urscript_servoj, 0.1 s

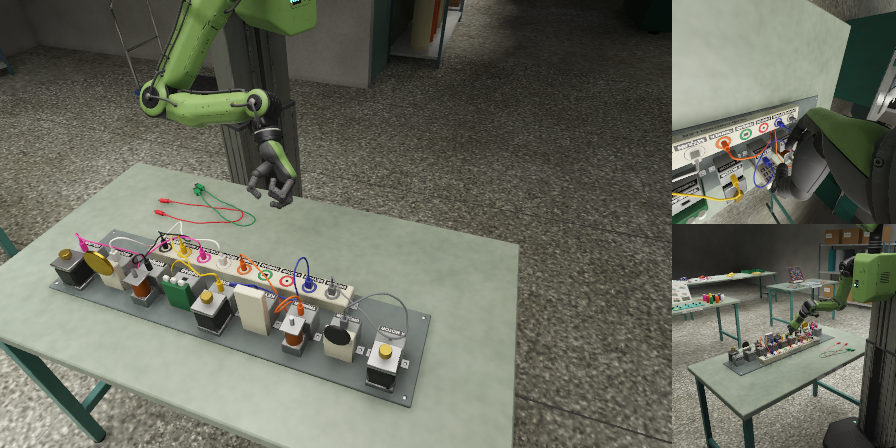R joints -21 37 129 -79 -42, 357 -388 216, 15 -83 -53, 70 47 -54, 13, tips 17 27 107, 17 66 108, 6 44 74, -9 40 66. Torso joints 876. Base. Camera 964 -837 796, -49 57 -66, 76 65 -1
servoj([-0.3680, 0.6427, 2.2598, -1.3814, -0.7264])
rq_move(222)
set_thumb([0.017, 0.027, 0.107])
set_index([0.017, 0.066, 0.108])
set_middle([0.006, 0.044, 0.074])
set_ring([-0.009, 0.040, 0.066])
set_torso([0.876])
set_base([0.000, 0.000, 0.0000])

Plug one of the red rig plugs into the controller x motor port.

servoj([-0.3043, 0.5298, 2.1860, -1.4896, -0.9909])
rq_move(221)
set_index([0.017, 0.067, 0.108])
set_ring([-0.010, 0.040, 0.066])
set_base([0.000, 0.000, -0.0005])
